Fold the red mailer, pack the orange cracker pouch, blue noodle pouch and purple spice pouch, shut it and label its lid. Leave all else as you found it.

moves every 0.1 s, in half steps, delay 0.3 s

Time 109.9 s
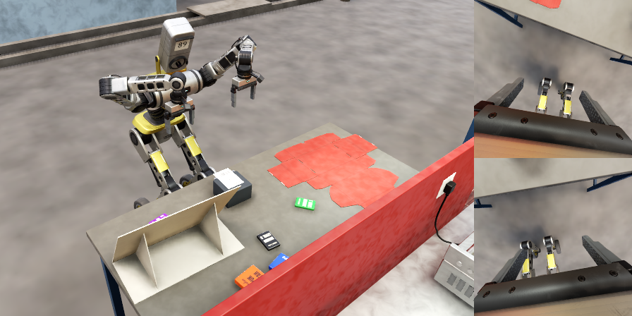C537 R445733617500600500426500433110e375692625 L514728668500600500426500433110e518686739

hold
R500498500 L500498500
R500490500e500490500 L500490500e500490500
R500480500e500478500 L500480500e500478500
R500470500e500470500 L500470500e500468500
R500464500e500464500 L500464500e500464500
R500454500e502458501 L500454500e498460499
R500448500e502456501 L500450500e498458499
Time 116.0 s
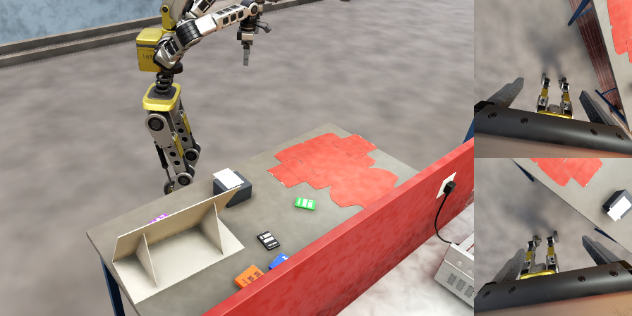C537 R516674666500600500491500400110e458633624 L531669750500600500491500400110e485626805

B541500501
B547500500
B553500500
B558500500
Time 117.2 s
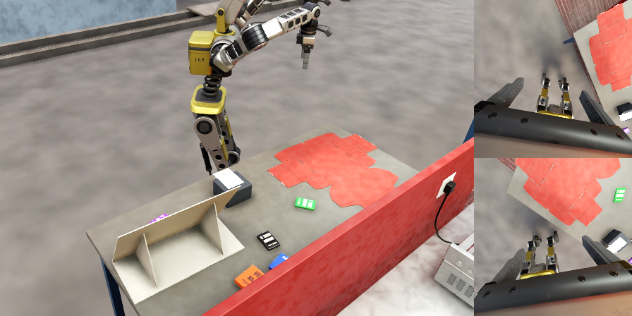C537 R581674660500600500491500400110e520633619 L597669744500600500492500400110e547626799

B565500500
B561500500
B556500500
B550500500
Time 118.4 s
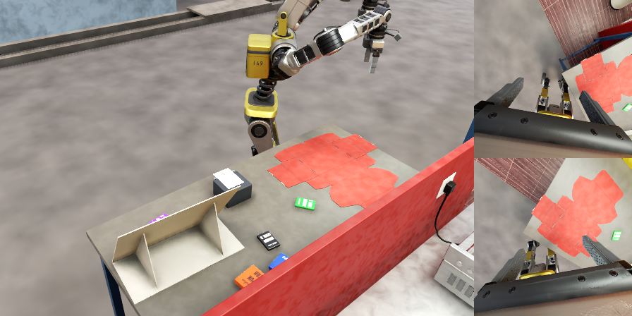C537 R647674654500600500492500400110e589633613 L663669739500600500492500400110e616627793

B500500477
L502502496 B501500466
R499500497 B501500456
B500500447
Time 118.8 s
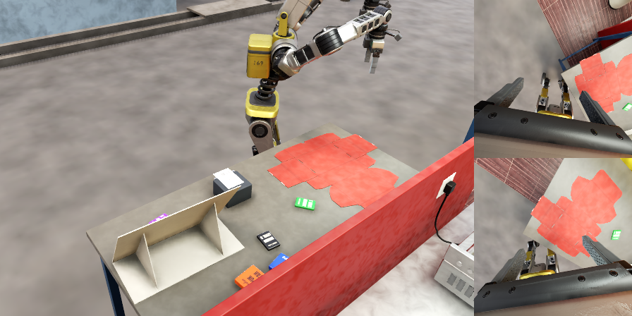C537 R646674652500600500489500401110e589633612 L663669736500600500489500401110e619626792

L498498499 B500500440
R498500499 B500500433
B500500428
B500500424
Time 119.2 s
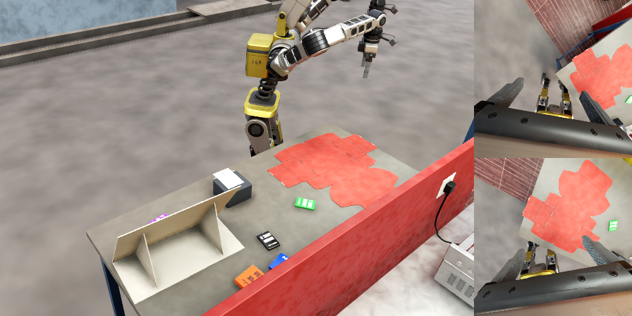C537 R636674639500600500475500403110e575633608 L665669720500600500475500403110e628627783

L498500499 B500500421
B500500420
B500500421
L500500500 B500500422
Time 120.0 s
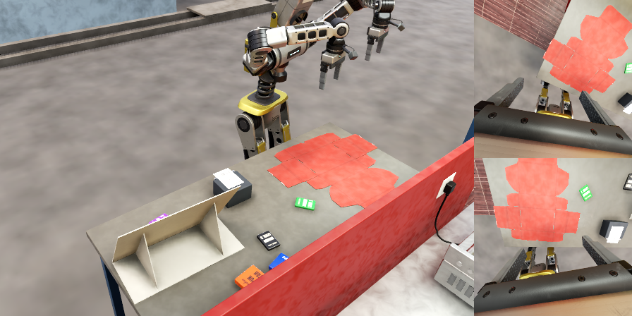C537 R592674610500600500435500424110e524633608 L653669669500600500435500424110e648626742

B500500451
B500500460
R502500501 L502500501 B500500470
B500500481
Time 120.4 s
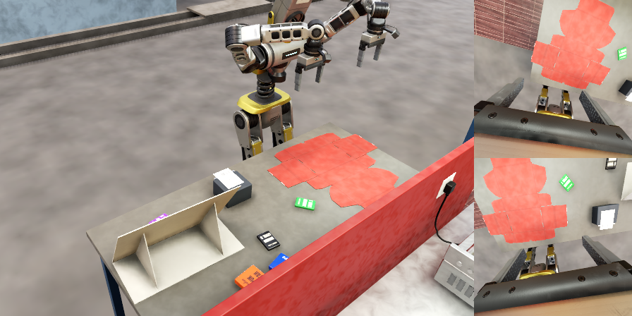C537 R573674604500600500423500436110e503633616 L643669652500600500423500436110e651626723

B500500491
R502500501 L504500502
hold
hold
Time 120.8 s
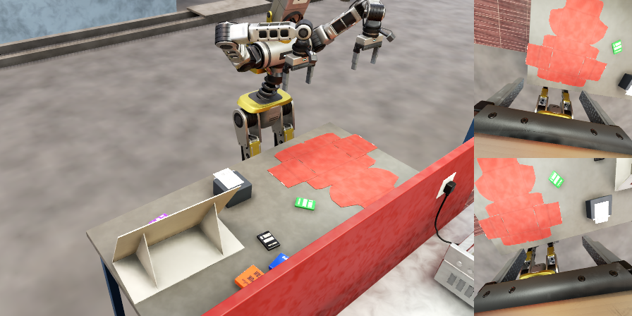C537 R561674603500600500417500444110e493633621 L637669643500600500417500444110e651627713

hold
L490554493510502519500
L482608488520506535500
L480632491524506544500e540576455
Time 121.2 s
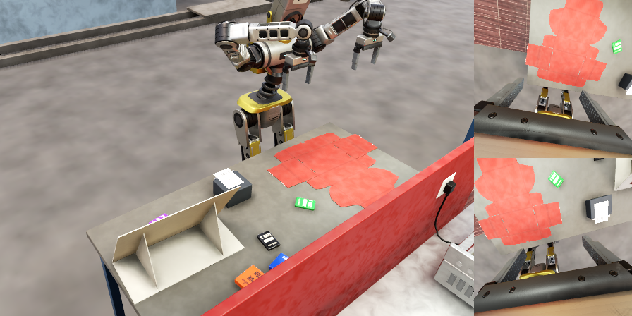C537 R562674603500600500417500444110e493633621 L637669643500600500417500444110e651627713

L474626498523502546500e534578461
L462618503522494548500e533582468
R509500505502504496500 L454606498519484549500
R559506525519522476500 L439566474513462552500
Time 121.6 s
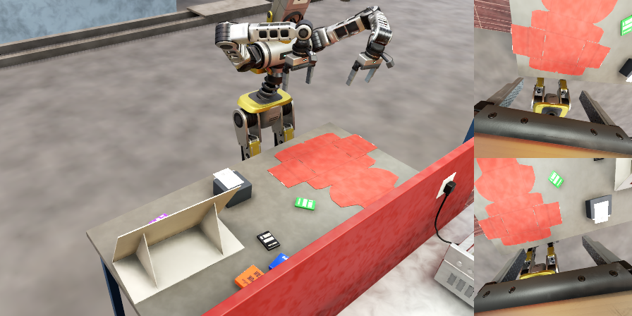C537 R562674603500600500417500444110e493633621 L633690642475596514417486446110e657637706

R611510548539540457500e521516482 L426524447512442554500
R629500555550552452500e525518479 L430498436515432553500
R628486552557556456500e522520480 L444490431522432552500
R621472546562558460500e519522481 L460482431526434553500
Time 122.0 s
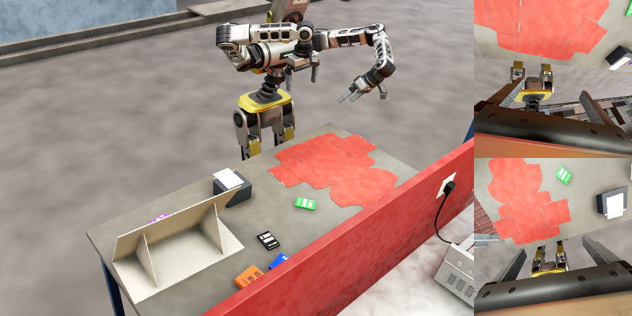C537 R570675606512599509412515454110e494633620 L621709638438577516439465428110e663655701

R611462534566558465500e518522483 L474480430530436554500
R601452522569556469500e516522483 L489480431534438555500
R594448511570554474500e517520484 L504482429537440554500
R585448498575552479500 L517476425539442555500
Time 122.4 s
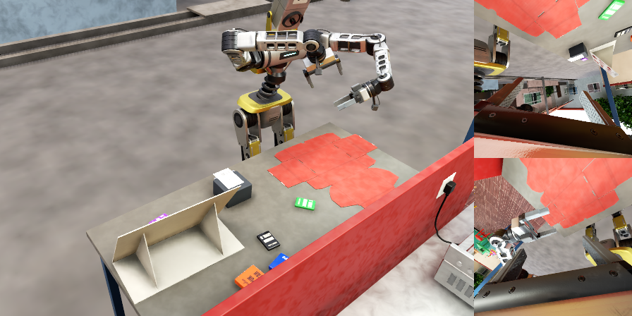C537 R596671617549580535414550507110e499637616 L610707624412546488496467406110e666666700

R578446485576552481500 L529468425541442556500
R570448471578550485500e506516492 L539460423541444556500e503514506
R563452463579548488500e516520488 L547458425541446556500e503504504
R555460452580546490500e516526486 L556464428542448557500
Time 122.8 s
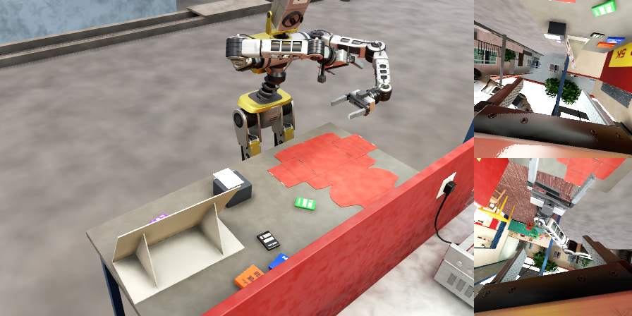C537 R616661619577547544437544564110e503642613 L612702608411517457544503410110e668675701

R549468442580544490500e514524487 L565474433543448559500
R540478433582544491500 L572482441541450563500
R533486429582542491500 L575490449540452565500
R527498424581540493500 L575504456539454564500
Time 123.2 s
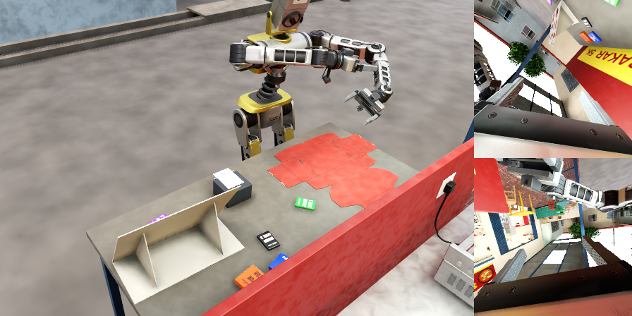C537 R629651610593517532468499595110e507646610 L623695592431502428563551442110e668678702

R523510419581540493500 L576512463539454564500
R515522417582540494500 L576522472538454565500
R509534419582538494500 L574530480537454567500
R504544420581538493500 L571542490537456567500
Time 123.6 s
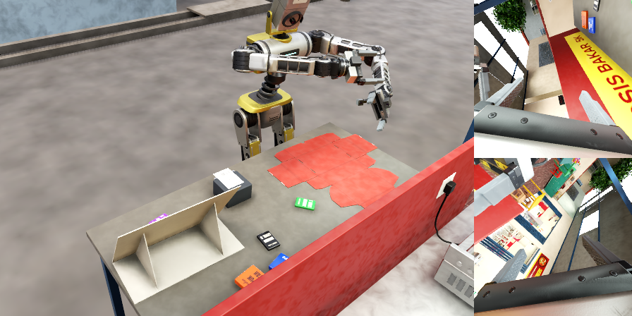C537 R636649594600500507495443582110e510651608 L639695582461501408541589483110e669681703

R498558422580540495500 L567548497536456564500
R491570427580540495500 L562556508536454564500
R485578435580542495500 L555564516536452564500
R479590441581542498500 L548570525534450563500
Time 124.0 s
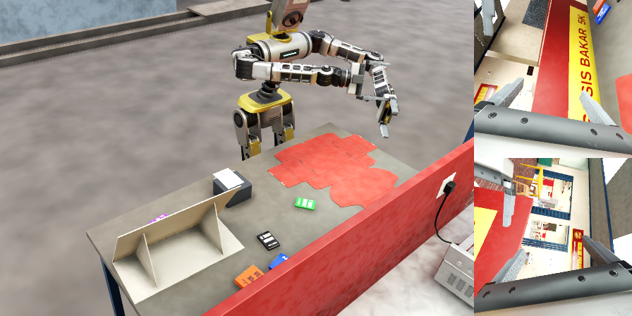C537 R638656579598500481508408540110e513658605 L653701579486513402499599513110e669689704

R476598451579544497500 L541572533535448562500
R471608462578546498500 L529574543537448563500
R464614474577546500500 L520574552538448561500
R459616487576548502500 L511574560539446559500
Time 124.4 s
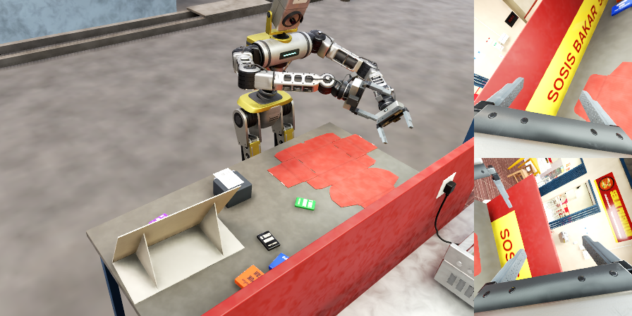C537 R634676563586520454506405469110e516667604 L666717583510541409440575527110e666701704

R454620501575552504500 L500570568541446556500
R451622515574554505500e512524499 L491566577543444552500
R447620528572554509500e513522500 L482562585545442551500
R443616544572554513500e511520501 L472552591547442548500
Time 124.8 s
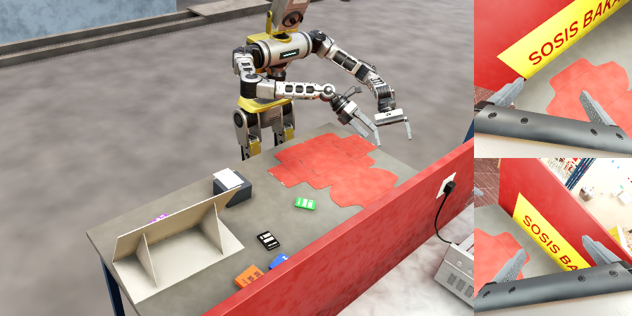C537 R626700558568550447486438423110e518675603 L670732595517571431406533511110e664705704

R439612558570554517500 L464544598552444543500
R435604572567556522500 L456532604555444541500
R432594581567556527500 L454520600554448535500e497500496
R430580594565556532500 L468508565536468521500
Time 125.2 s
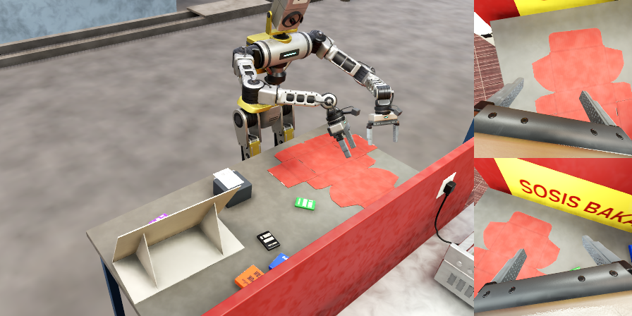C537 R614726566543581460454482413110e520681603 L665745614509593465403499474110e663707704

R433564596559550534500
R457536563537530524500
hold
R499500502 L500500500
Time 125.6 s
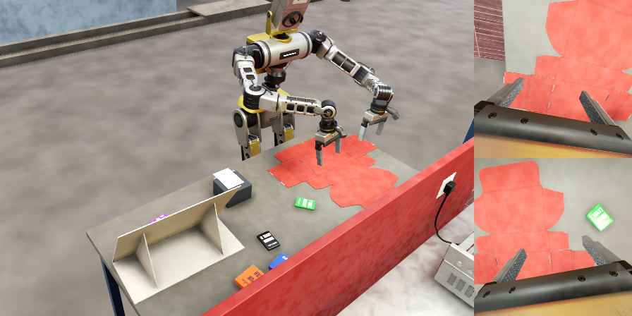C537 R599746584513599494422506437110e521687604 L657748630494600496417493445110e662708704

R500500500500500500500
hold
R501500498
hold
R503504499 L500506500
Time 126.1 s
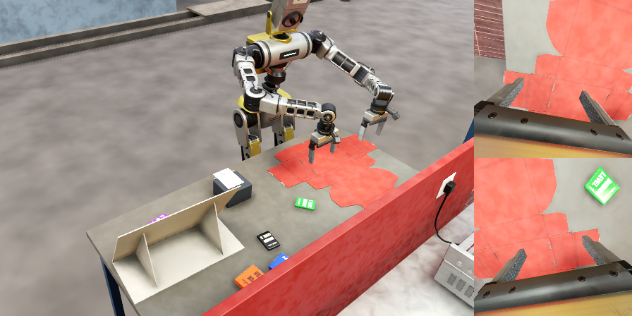C537 R595749590506600504417507445110e522689604 L657748630494600496417493445110e662708703

R504532497 L504532497
R505564496 L505562496
R507580495e513530509 L506578494
R507578495 L506580494
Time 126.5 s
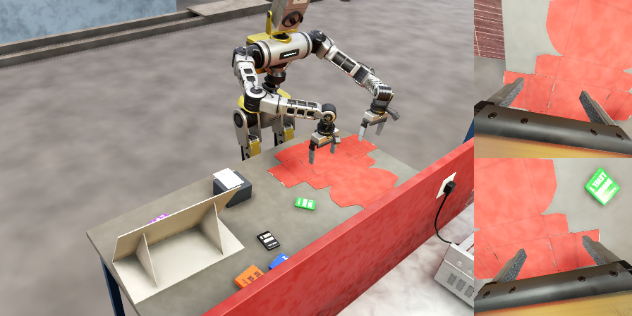C537 R596749589506600504417507445110e522689604 L657750630494600496417493445110e662708703

R506574497 L506578494
R505574496 L506574494
R505564496 L505562496
R504550497 L501550498
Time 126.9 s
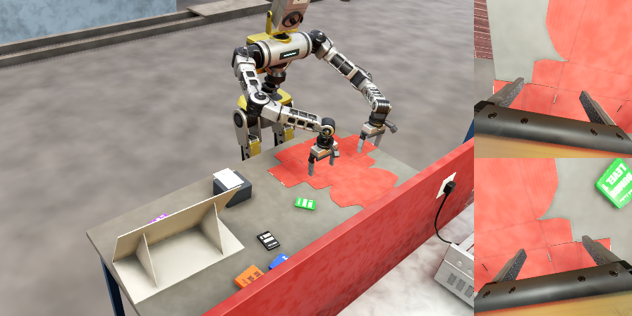C537 R597764588505600504417507445110e526696606 L658764629494600496417493445110e659713703

R504534500 L501534498
R502522501 L501522498
R502510501 L498510499
hold
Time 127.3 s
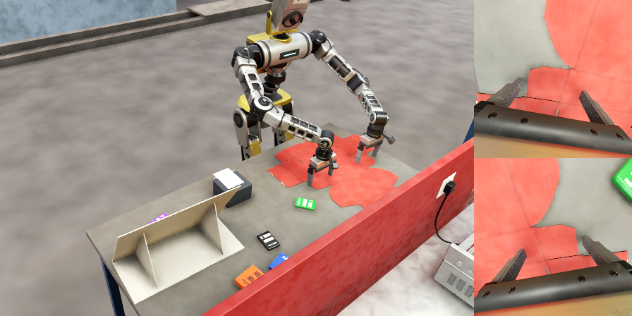C537 R598779588505600504417507445110e530703609 L659779628494600496417493445110e655717702

hold
R509504505 L489502494
R515502510 L483502489
R517502511 L485502490
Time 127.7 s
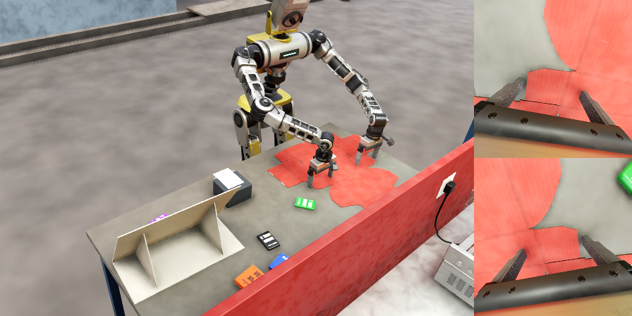C537 R598780588505600503417506445110e531704610 L659780628495600496417493445110e655718701

R510500507 L491498495
R509486509 L488486496
R506472514 L485472499
R502464526e480478487 L476464507
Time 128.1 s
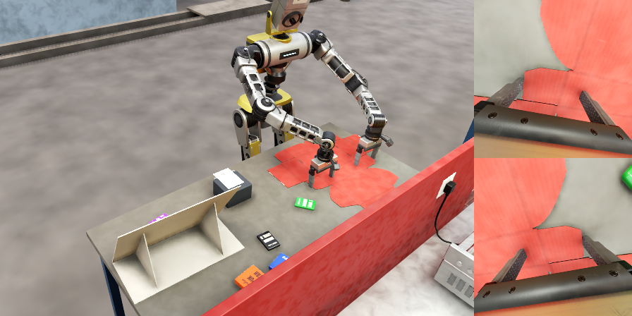C537 R600780589504600503416505445110e532704610 L658780627495600497417494445110e654718700

R500464538 L466464516
R498470546 L459470521
R496474550 L456474524
R497476553 L452478522
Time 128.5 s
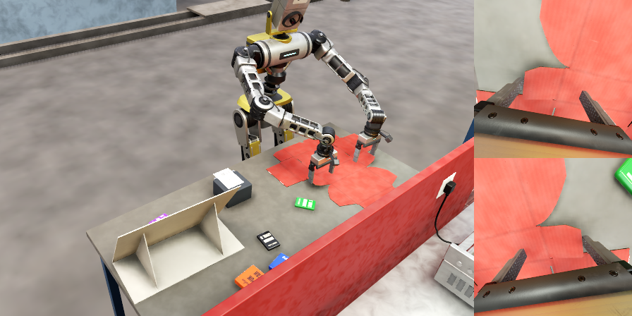C537 R599776590504600502416505445110e530702609 L656776628496600497417495445110e655717702

R499478554 L450478521e509502516
R506478553 L450480517
R511480551 L451482508
R524484544 L450486496
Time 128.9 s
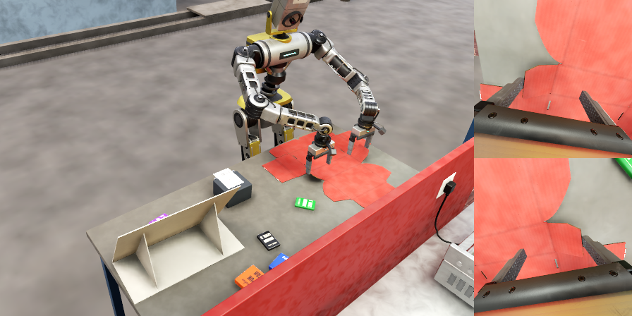C537 R597769600504600502417504445110e525699607 L648769634497600497417495445110e658718707

R530486537506500497491 L453488486499500506491
R528488528508500493500 L464490487498500508500
R515490519510500490475 L479490493496500512469
R488484501512500486500 L506484510493500517500
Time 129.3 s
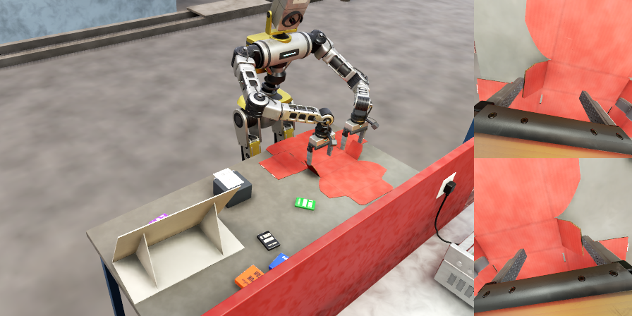C537 R599764608504600501417504445110e525697606 L640764635497600496417496445110e658718707

R464482479516500483488 L532480524490500522487
R450488467519500481500e416496492 L551486532490500527500
R443504463523498483490 L557504537494502528490
R439516461526496485500 L561516539495502531500
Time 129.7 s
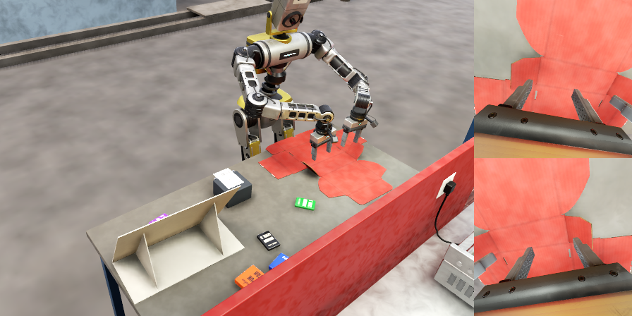C537 R600760610511599508418513445066e524697606 L639760635489599493417487446065e658718707

R443518463526496485500 L557518537494504528500
R465512477 L535512523498502517500
R489504492505500496500 L511504508
L500500500500500500500
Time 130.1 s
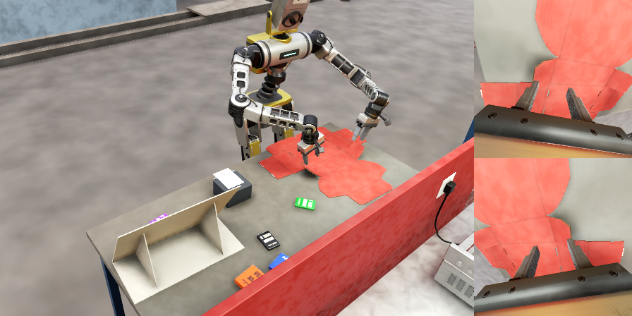C537 R587761602523594525421533448055e507698605 L651761643468594489421467448054e664718720

hold
R500500500499500502500
hold
R500514500509496500492 L503514499502504508493
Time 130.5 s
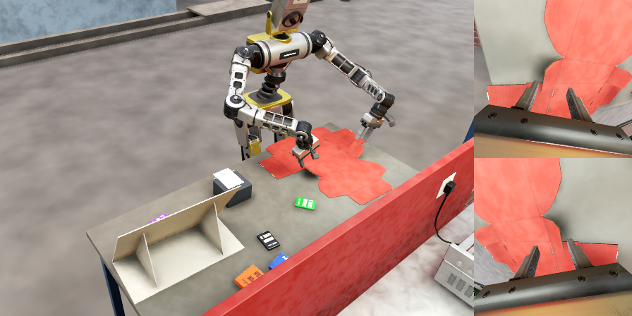C537 R584762599526592529423538449055e503699606 L654762645463592488423462449054e665718723

R496538498523492499500 L504538500509510521500
R503550499530488503493 L500548496515512528492
R514544508528488506500 L488542489516512525500
R524532515525488509491 L476532485517512518491
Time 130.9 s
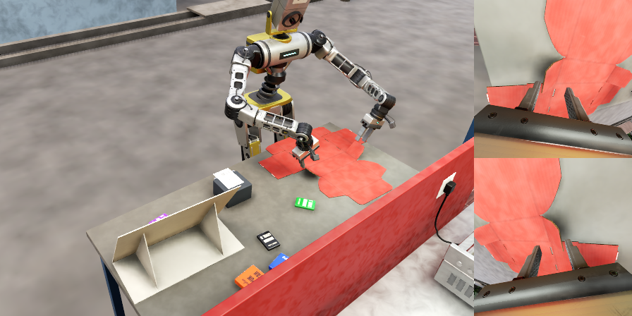C537 R584764599525591534424540449047e504700606 L654764646459591490423460450047e664719723

R528524519519488510500 L471526482518512514500
R531520519517488511487 L472520481517512511487
R527516517517490511500 L474518481516510508500
R518512512511492508496 L480512487512508507496
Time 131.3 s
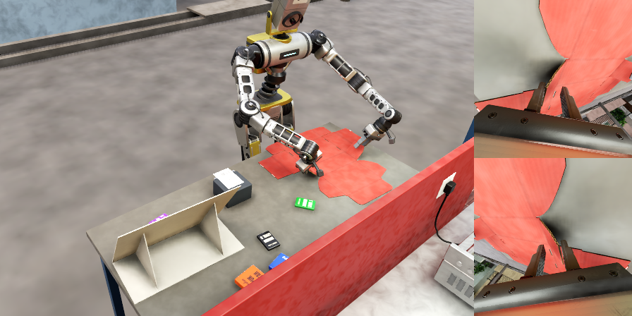C537 R587772601518583552426547452031e518707609 L652772644445583504426453451030e659719709

R506510506 L491508495
R500506500 L502506501
hold
hold
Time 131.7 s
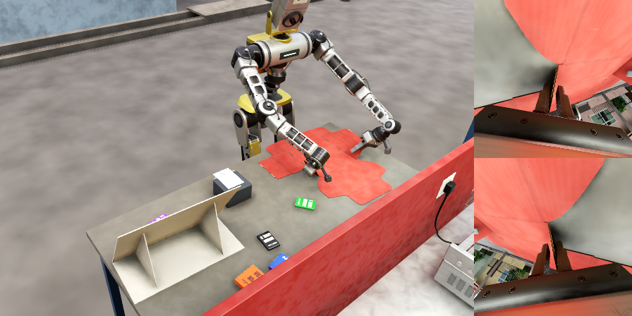C537 R592776605508577563426547451014e536709614 L646776640439577518426453452013e650715694

R501500498500500500486 L500500500500500500486
hold
R500500500
hold
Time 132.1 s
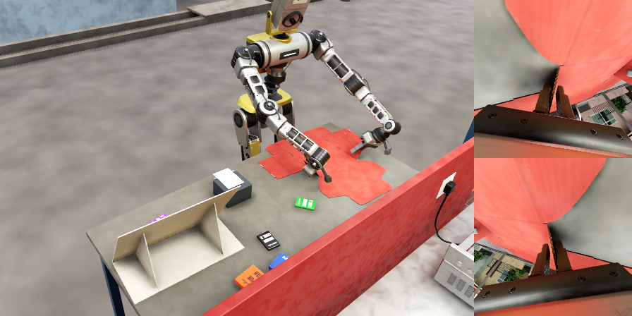C537 R592777605507577563426547451003e537709614 L646776640439577518426453452003e650714693

hold
R497498501491500491500 L499498502489500494500
R496494503483500482500 L498494504478500490500
R495492504479500480500 L497492505472500489500
R495492504479498480500e425490483 L497494505472502489500
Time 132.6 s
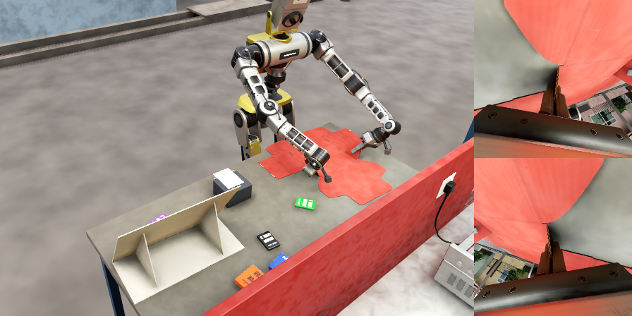C537 R592777604507577563426547451002e537709614 L646776640439577518426453452002e650714693

R495492504475496471500 L499492506463504489500
R494490503466494457500 L498490508448506486500e528522601
R495488502463490451500 L499488506441510487500
R496490498466486448500 L503490504439514490500
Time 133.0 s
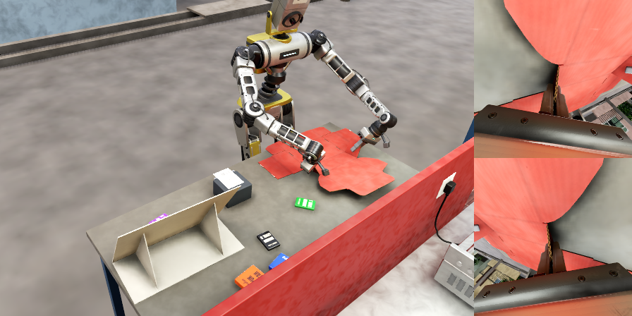C537 R591775605519583552433549444002e520708609 L646775641445583503422450461002e656721708

R498492495471480448500 L505494498439520495500
R499494493471474448500 L505494498441524496500
R501496494473470449500 L506496497442528494500
R501498494473468452500 L506498497445532493500
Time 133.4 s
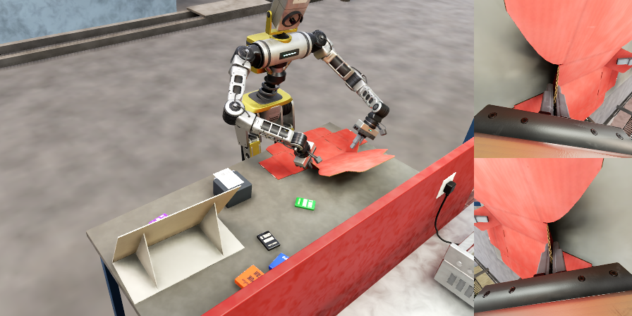C537 R590772606545583534456554428002e500708610 L646772642451583473417446488002e661725729

R501498494474464455500 L506498497447536492500
R501500494472460458500 L505500496450540492500
R501500494469458461500 L506500494452542488500
R503502495468456463500 L506500494453542486500
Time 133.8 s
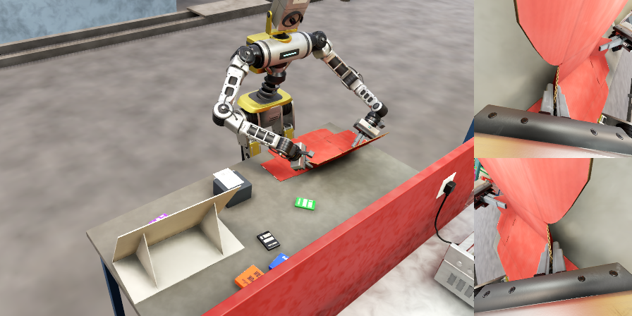C537 R590771604567567532493549413002e490714615 L647771642444567451417451528002e658729738

R504502493466456466500 L506502494456544481500
R504502493464456470500e537508495 L506502494457546479500
R506502494460456474500e537500490 L504502493460544474500
R506500494456456477500e535498489 L504500493461542470500
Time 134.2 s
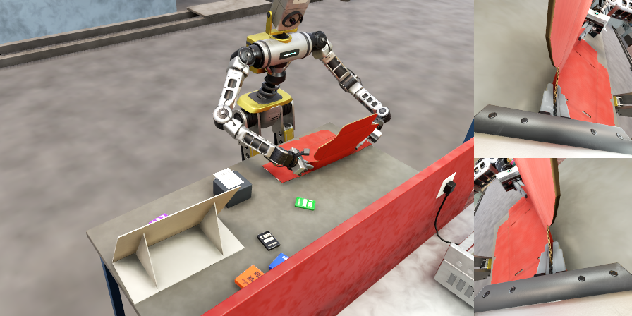C537 R590771603575552542532527409002e492721619 L648771641433552448429473565002e656731735

R505502496454458480500e528496490 L501502494463542467500
R505502496451460481500 L501502494463540462500
R505504498449462484500 L500504496465538459500
R505504498448464486500 L500504496466534457500
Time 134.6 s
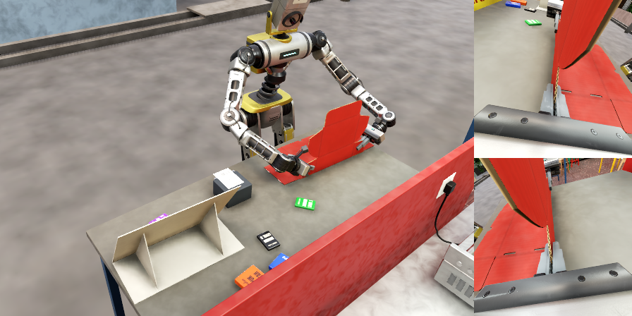C537 R591771602571548552562492422002e500722618 L649771640425548455452507588002e656730726

R504506502447466490500 L497504496468532454500
R503504504443468492500 L496504498470532450500
R502504505443470497500 L494506499473530449500
R502506505445472498500e481480490 L493506501477528449500
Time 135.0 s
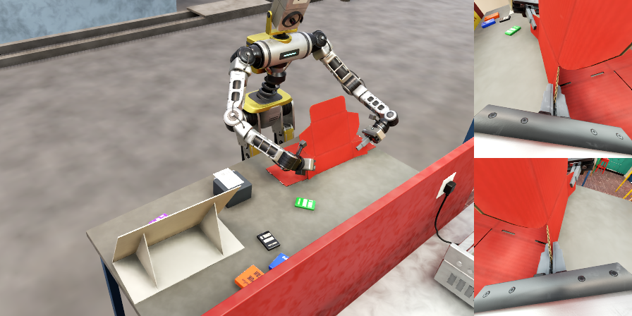C537 R592771601563557552577460451002e503721617 L649771639427557463485540590002e657728723

R501506507447474501500 L492506502480524448500
R500506509448476504500 L492506502482522449500
R502506510450480505500 L492506502483520450500
R501506512452482506500 L491506504487516452500
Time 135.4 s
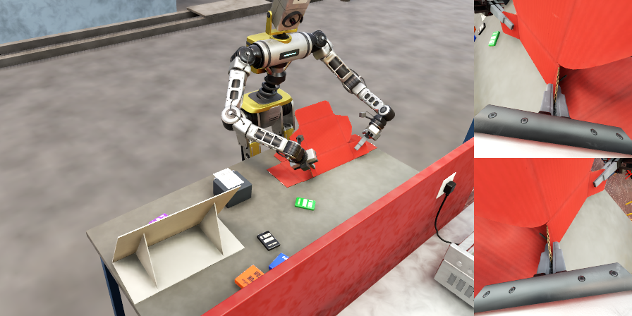C537 R592772602555574539582444491002e500718615 L648772639442574466524556579002e658728727

R500504504483494502500 L496504503494504481500
R500500496524510497500 L504500497506488523500
R501498489548522494500 L511498492514478546500
R502496488554526497500 L511496492517474550500
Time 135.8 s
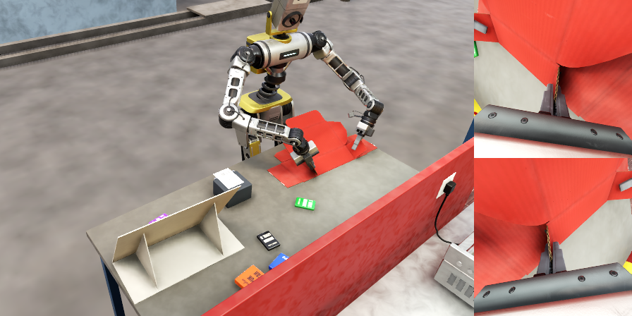C537 R592773604547587517583450525002e497715614 L646773640466587464556550566002e660727732

R504496488553528499500 L509498491519472549500
R503498490551530502500 L509498491523470546500
R503498490551532507500 L509498491525468543500
R506498489550532508500 L509498491528466542500
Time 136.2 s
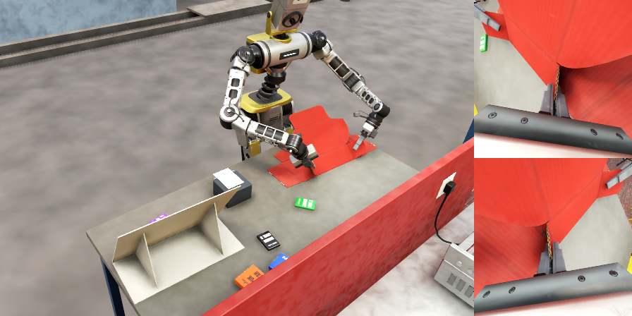C537 R592772603553577534582443501002e499717615 L648772640447577465533557575002e659728729

R506498489549534510500 L509498491529466538500
R506498489547534514500 L507498490532466537500
R506500489545534517500 L507500490534464534500
R506500489543536521500e505498498 L507500490536464530500
